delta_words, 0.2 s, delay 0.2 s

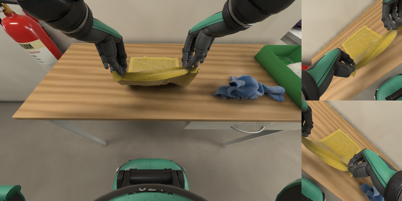R 114 195 251, -9 99 -13, -17 12 98, 0, tips 18 45 122, 22 60 125, 4 57 125, -13 52 122, -27 55 109. L -88 201 233, 9 98 -15, -16 -14 -98, 0, tips 15 -44 123, 21 -58 126, 3 -56 125, -12 -50 122, -28 -52 109. Base. Head 0 43. Camera 1180, 0 84 54, 100 0 0

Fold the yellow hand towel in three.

R down 33 near 1 tipnear 3 ccw 1t501519491i499484493m501493496r500500500l500500500 L down 33 away 6 tipnear 3t503478489i499517493m502507497l500500500 B500500500
